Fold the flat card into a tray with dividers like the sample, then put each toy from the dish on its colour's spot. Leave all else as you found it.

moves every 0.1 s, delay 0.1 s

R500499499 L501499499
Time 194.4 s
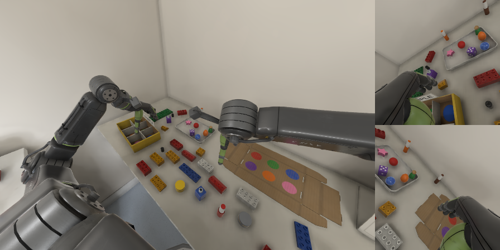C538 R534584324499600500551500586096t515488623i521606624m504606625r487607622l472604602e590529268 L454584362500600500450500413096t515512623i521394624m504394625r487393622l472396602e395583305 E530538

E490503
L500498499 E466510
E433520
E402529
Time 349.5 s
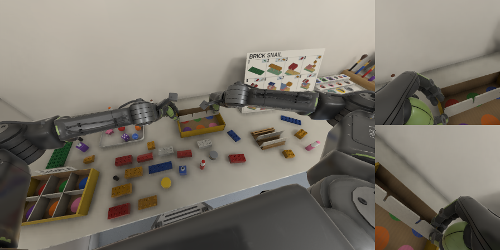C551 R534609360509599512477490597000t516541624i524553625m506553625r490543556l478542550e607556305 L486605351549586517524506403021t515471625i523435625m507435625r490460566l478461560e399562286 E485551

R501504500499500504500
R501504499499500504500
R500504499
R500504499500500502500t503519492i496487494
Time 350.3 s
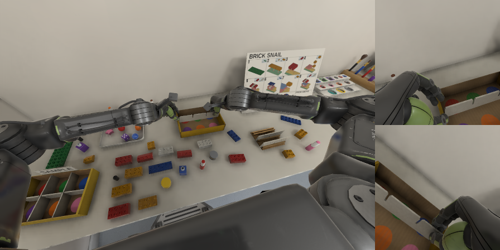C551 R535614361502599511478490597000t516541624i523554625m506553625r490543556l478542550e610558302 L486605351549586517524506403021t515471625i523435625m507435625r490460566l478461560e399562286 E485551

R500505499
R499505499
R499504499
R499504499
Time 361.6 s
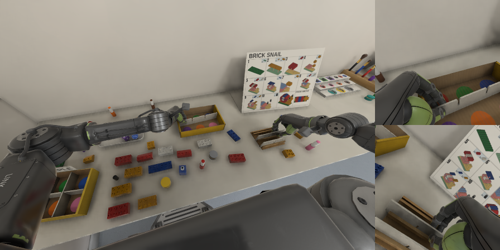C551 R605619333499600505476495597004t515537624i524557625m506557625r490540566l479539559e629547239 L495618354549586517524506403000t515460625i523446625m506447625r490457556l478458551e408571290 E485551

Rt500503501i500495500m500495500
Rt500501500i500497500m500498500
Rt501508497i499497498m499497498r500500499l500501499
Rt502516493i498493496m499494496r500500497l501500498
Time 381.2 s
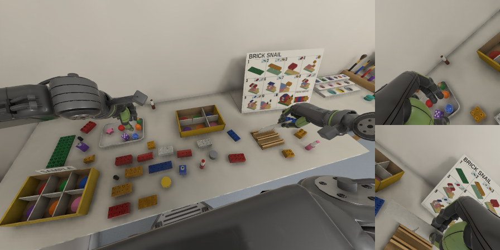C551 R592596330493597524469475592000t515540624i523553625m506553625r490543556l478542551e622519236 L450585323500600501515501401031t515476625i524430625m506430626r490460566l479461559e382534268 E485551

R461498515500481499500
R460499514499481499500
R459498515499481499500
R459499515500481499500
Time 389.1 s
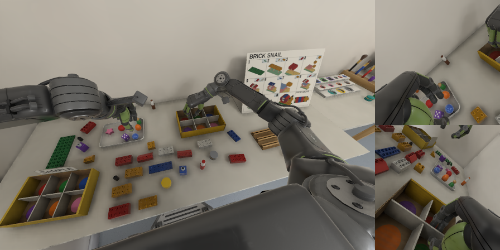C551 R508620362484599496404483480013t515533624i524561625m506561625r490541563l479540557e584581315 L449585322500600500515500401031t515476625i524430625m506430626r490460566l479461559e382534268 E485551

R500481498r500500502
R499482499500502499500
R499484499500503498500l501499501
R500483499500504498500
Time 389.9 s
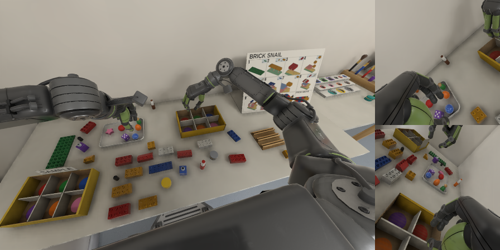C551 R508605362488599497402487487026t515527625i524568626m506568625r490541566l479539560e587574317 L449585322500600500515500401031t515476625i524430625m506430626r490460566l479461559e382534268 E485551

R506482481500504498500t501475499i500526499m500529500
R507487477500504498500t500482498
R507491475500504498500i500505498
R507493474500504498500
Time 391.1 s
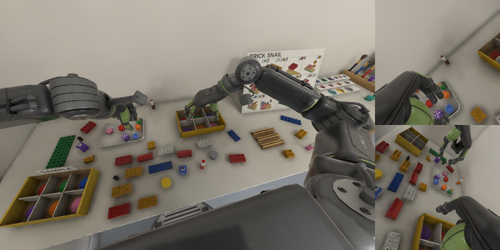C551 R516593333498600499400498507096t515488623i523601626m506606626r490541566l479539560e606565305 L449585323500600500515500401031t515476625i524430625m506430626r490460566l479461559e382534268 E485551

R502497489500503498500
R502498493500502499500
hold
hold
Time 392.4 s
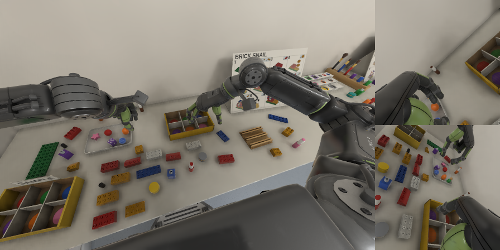C551 R518592330501600500401501511096t515488623i523601626m506606625r490541566l479539560e610564304 L450585323501600501515500401031t515476625i524430625m506430626r490460566l479461559e384534269 E485551

B501445460
B501448462
B501455467
B502464473
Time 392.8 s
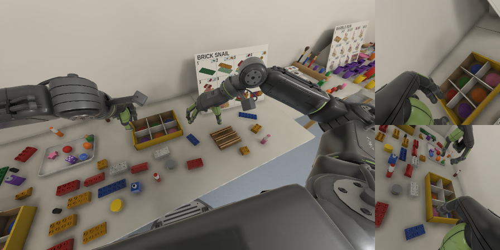C552 R517592329500600500401500511096t515488623i523601626m506606625r490541566l479539560e607564303 L449585322500600500515500401031t515476625i524430625m506430626r490460566l479461559e381534267 E485551

B501475481
B500488491
hold
hold
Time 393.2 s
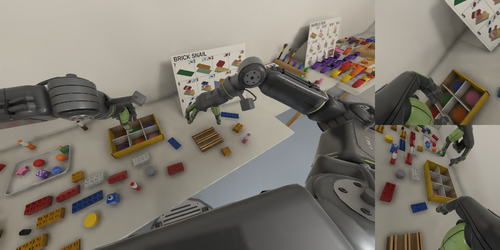C552 R516592329500600499401500511096t515488623i523601626m506606625r490541566l479539560e605564303 L448585322500600500515500401031t515476625i524430625m506430626r490460566l479461559e380534266 E485551

hold
hold
hold
hold
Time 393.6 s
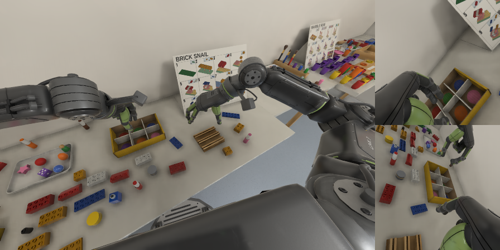C551 R517592330500600500401500511096t515488623i523601626m506606625r490541566l479539560e608564304 L450585323500600500515500401031t515476625i524430625m506430626r490460566l479461559e382534268 E485551

hold
hold
E503500
E521497
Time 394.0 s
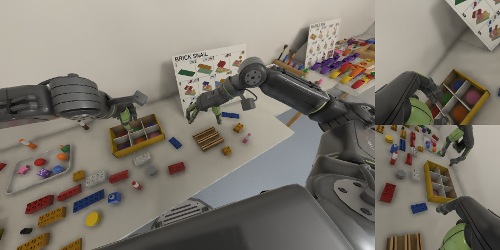C551 R517592330500600500401500511096t515488623i523601626m506606625r490541566l479539560e608564304 L449585323500600500515500401031t515476625i524430625m506430626r490460566l479461559e382534268 E485551

E551493
E585488
E614484
E633482
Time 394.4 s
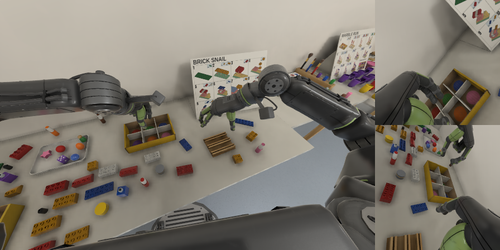C550 R534593324500600500404500529096t515488623i523601626m506606625r490541566l479539560e619565283 L466585330500600500497500400031t515476625i524430625m506430626r490460566l479461559e390534288 E495550

E638481
E628482
E606485
E572490
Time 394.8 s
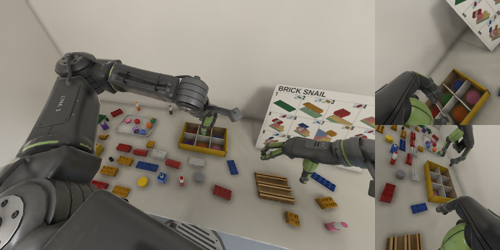C545 R579594289500600500435500576096t515488623i523601626m506606625r490541566l479539560e627566208 L525587331500600500443500418031t515476625i524430625m506430626r490460566l479461559e439536337 E528545

hold
hold
hold
hold
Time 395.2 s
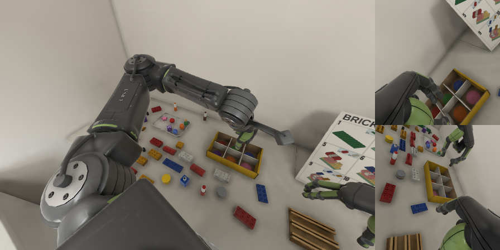C543 R591595267500600500456500590096t515488623i523601626m506606625r490541566l479539560e618567177 L549587321500600500425500434031t515476625i524430625m506430626r490460566l479461559e466537348 E542543

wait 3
Lt500501500i500498501
Lt500509501i499489502m499509494
Lt500521502i497479502m499522477
Lt500527500i495472499m500524462
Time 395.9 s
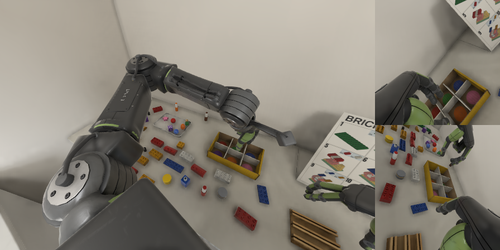C543 R591595267500600500456500590096t515488623i523601626m506606625r490541566l479539560e618567177 L549588321500600500424500435036t515480625i523423627m506435622r490460566l479461559e467537348 E543543

Lt500528497i495475497m500515461
Li496485496m501505473
Li496494498m501502489
Li497498499m500501494
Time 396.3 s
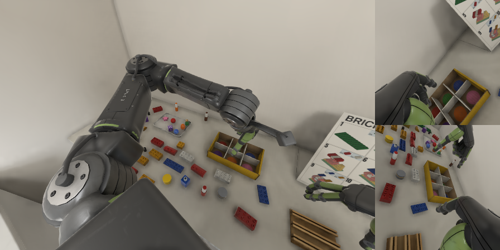C543 R591595267500600500456500590096t515488623i523601626m506606625r490541566l479539560e618567177 L549588321500600500424500435070t515511623i518396624m506456578r490460566l479461559e467537348 E543543

hold
hold
hold
L498499501t501499501i500502501
L490501508t500488502i499518502
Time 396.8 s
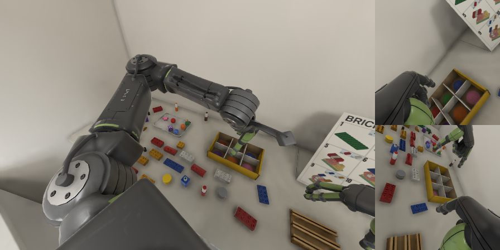C543 R591595267500600500456500590096t515488623i523601626m506606625r490541566l479539560e618567177 L549588321500600500424500435072t515512623i515394624m506457575r490460566l479461559e467537348 E543543

L481503516i500518502
L472505524t500486501
L465507530i500509499
L462508532500499500500i500510500
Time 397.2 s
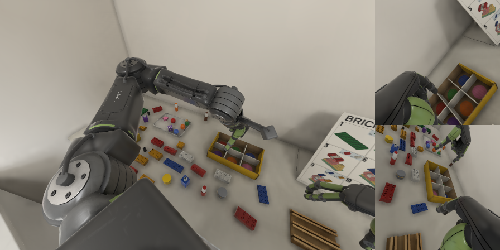C543 R591595267500600500456500590096t515488623i523601626m506606625r490541566l479539560e618567177 L542589327500600500424501435051t515500626i515412626m506457575r490460566l479461559e456540349 E543543

L462508533t500497498i500510500
L463507533t500491499i500505500e450510484
L463507533t500489500i500503500
L463507533500499500500t500499500i500502500
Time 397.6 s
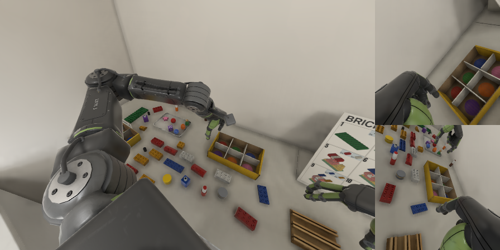C543 R592595267500600500456500590096t515488623i523601626m506606625r490541566l479539560e618567176 L524593344500600500425500434036t515491624i515422625m506457575r490460566l479461559e427547342 E543543

L463508533t500497500i500507499m500500499r500500499l500500499
L463507533t500497500i500501500m501500500r500500501l501500500
L463507532500499500500r500500501
L464507533t500499500r500500501l500500501
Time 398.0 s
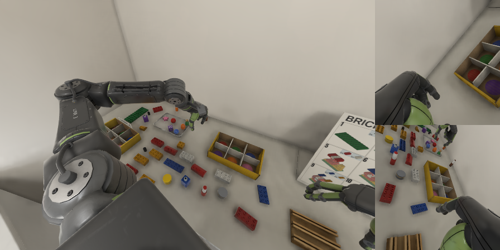C543 R592595267500600500456500590096t515488623i523601626m506606625r490541566l479539560e618567177 L510597357500600500426500433030t515487624i515427625m506457574r490460566l479461559e415551334 E543543

L464507533t500496500i500504500m500500499r500500499l500500499
L463507533t500498500i500499500m499500500r500500499l500500501
L463507533l501500500
L464507533501499500500l500500501
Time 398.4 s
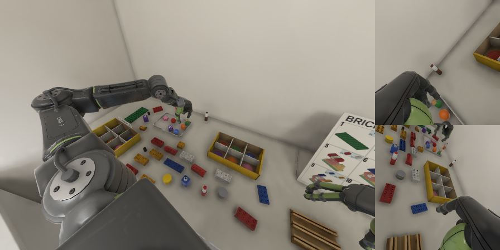C543 R592595267500600500456500590096t515488623i523601626m506606625r490541566l479539560e618567177 L493600372500600500426500433026t515483624i515427625m506457574r490460566l479461559e405554326 E543543

L464507533
L464507533500499500500
L464507532
L465508531e501503500
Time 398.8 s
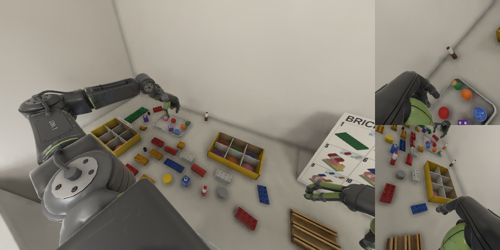C543 R592595267500600500456500590096t515488623i523601626m506606625r490541566l479539560e618567177 L477604387501600500427500432028t515483624i515424626m506457574r490460566l479461560e402554322 E543543

L468509529501499501500e503503502
L476512522
L484514514
L493510506
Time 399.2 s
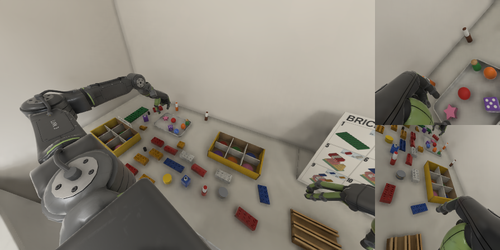C543 R592594267500600500456500590096t515488623i523601626m506606625r490541566l479539560e619567177 L464608399501600500428500431028t515483624i515424626m506457574r490460566l478461560e403554323 E543543

L499502501
hold
hold
hold
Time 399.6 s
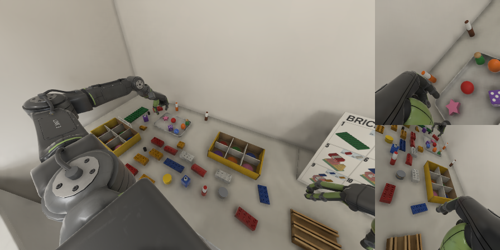C543 R592594267500600500456500590096t515488623i523601626m506606625r490541566l479539560e619567177 L462611401500600500428500431028t515483624i515424626m506457574r490460566l479461560e403554323 E543543

hold
L501499498
L502498497
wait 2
L503507504500499500500
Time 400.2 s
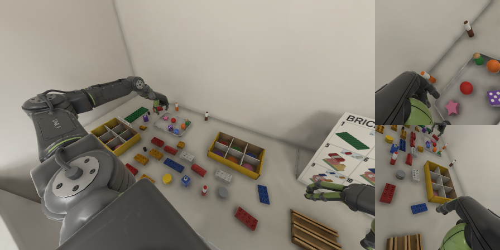C543 R592594267500600500456500590096t515488623i523601626m506606625r490541566l479539560e619567177 L462611401500600500428500431028t515483624i515424626m506457574r490460566l479461560e403554323 E543543

L505517508500497500500
L505524507500497500500
L503525505500497500500
L501522502
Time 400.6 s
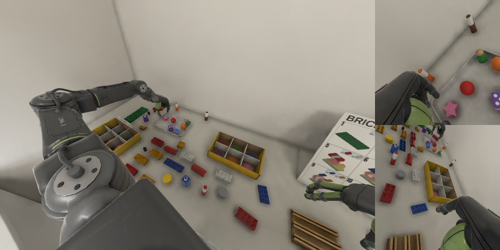C543 R592594267500600500456500590096t515488623i523601626m506606625r490541566l479539560e619567177 L463618403500600500430500429028t515483624i515424626m506457574r490460566l479461560e406554326 E543543

L500516499
L500508498
hold
hold
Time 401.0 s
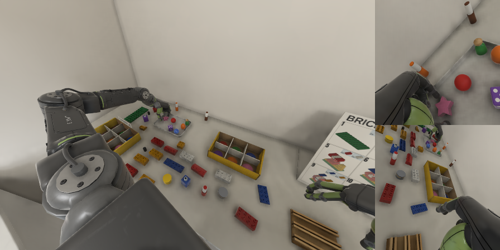C543 R592594267500600500456500590096t515488623i523601626m506606625r490541566l479539560e619567177 L464626404500600499431500428028t515483624i515424626m506457574r490460566l479461560e407555328 E543543

Lt500495500i500505500
hold
Lt500495500i500505500
Lt500496500i500505500
Lt500496500i500505500
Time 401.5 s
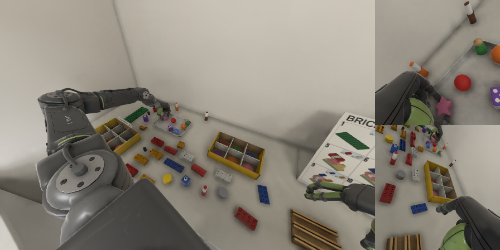C543 R592594267500600500456500590096t515488623i523601626m506606625r490541566l479539560e619567177 L464626404500600500431500428021t515479624i515428626m506457574r490460566l479461560e407555328 E543543

Lt500496500i500505500
Lt500496500i500506500
Lt500499500i500502500
Lt500495499i500506499m500500499l500500499
Lt500493498i500507498m501500497r500500497l501500497
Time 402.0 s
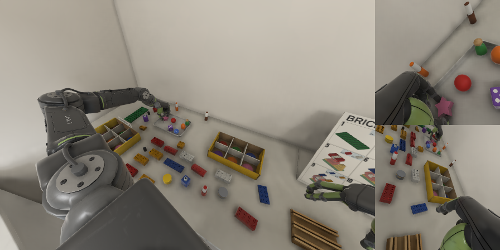C543 R592594267500600500456500590096t515488623i523601626m506606625r490541566l479539560e619567177 L464625404500600500431500428016t516476625i515432626m506457574r490460566l479461560e407555328 E543543

Lt500491498i501509498
Lm500500497r500500497
Lm500500497r500500497l501500497
Lm500500497
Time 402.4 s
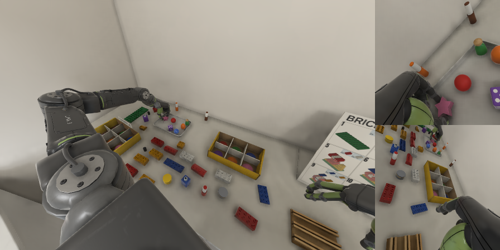C543 R592594267500600500456500590096t515488623i523601626m506606625r490541566l479539560e619567177 L464625404500600500431500428014t515475624i515433626m507457571r490460563l479461557e407555328 E543543

Lt501491498i501509498m500500497r500500497
L500497499m500500497r500499497l500500498
L500492499t501490498m500500497
L501485499m500500497l500499498
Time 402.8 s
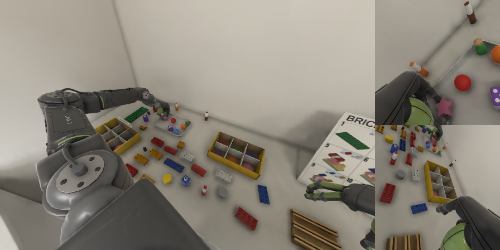C543 R592594267500600500456500590096t515488623i523601626m506606625r490541566l479539560e619567177 L464625404500600500431500428014t515474624i515434626m507457567r490460560l479461554e407555328 E543543

L503478497i501510497r499499498
L505472495m500499498
L510464491l500499499
L517460486500501500500t500489498r500499499l500499499
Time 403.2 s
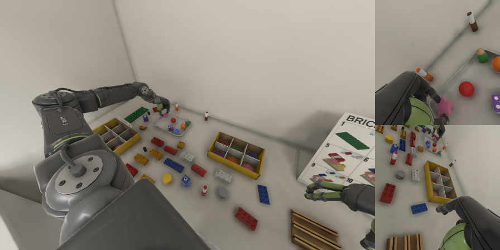C543 R592594267500600500456500590096t515488623i523601626m506606625r490541566l479539560e619567177 L465617403500600500431500428014t515474624i515434625m507457564r490459557l479460552e406554326 E543543

L527471478500503500500m500499499
L535486470500505500500t501488497i502512497r500499499l500499499
L540495467500506500500t501487497r500499499
L541498467500506500500
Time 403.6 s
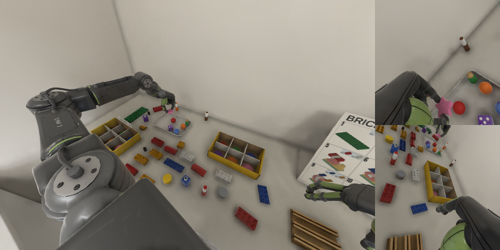C543 R592594267500600500456500590096t515488623i523601626m506606625r490541566l479539560e619567177 L476605394500600500428500431015t515474624i515434625m507455563r490458556l478459551e405554325 E543543

L540499467499507500500t501488497
L540499466499507500500
L540499466500507500500
L540499467500507500500
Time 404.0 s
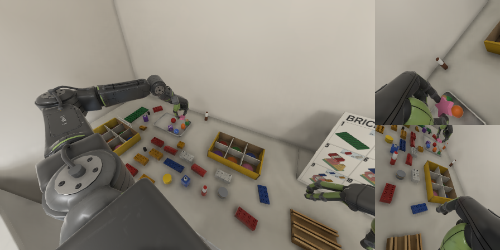C543 R592594267500600500456500590096t515488623i523601626m506606625r490541566l479539560e618567177 L496605378500600500421500439014t515474624i515434625m507455563r490457556l478458551e410553330 E543543

L540499467500507499500
Re500501500 L540499467500507499500e522496517
L540499467500507500500
L540498467500506500500
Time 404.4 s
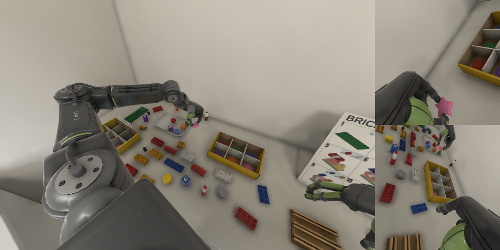C543 R592594267500600500456500590096t515488623i523601626m506606625r490541566l479539560e618567177 L511605366500600500415500447014t515474624i515434625m507455563r490457556l478458551e416553335 E543543

L539499466499506500500
L539499467499507500500
L539499467500507499500
L539499467500507499500e541496514
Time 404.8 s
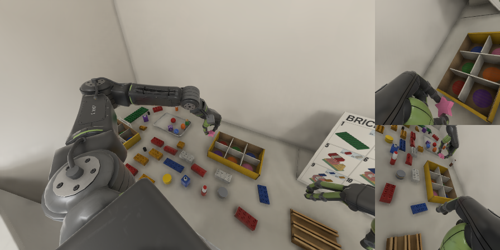C543 R592594267500600500456500590096t515488623i523601626m506606625r490541566l479539560e618567177 L529605351500600500410499456014t515474624i515434625m507455563r490457556l478458551e431552344 E543543

L539499467500507500500
L539498467500506500500
L539499466500506499500
L539499467500507499500
